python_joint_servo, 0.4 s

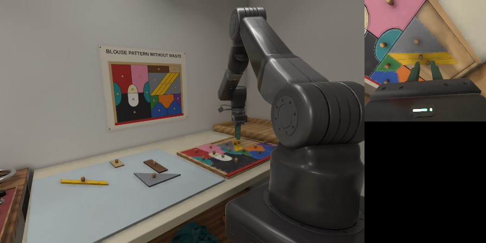R joints 31 60 65 0 55 -82, 559 -372 858, 0 0 -100, 78 -63 0, 28. Torso joints 487. Base. Camera -90 387 1128, 83 -53 -18, -55 -84 -4
arm.servo_j([0.534, 1.043, 1.126, -0.004, 0.968, -1.425])
arm.gripper.move(0.028)
torso.move(0.487)
base.move(0.000, 0.000, 0.000)

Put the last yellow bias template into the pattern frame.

arm.servo_j([0.386, 0.957, 1.286, -0.005, 0.896, -1.124])
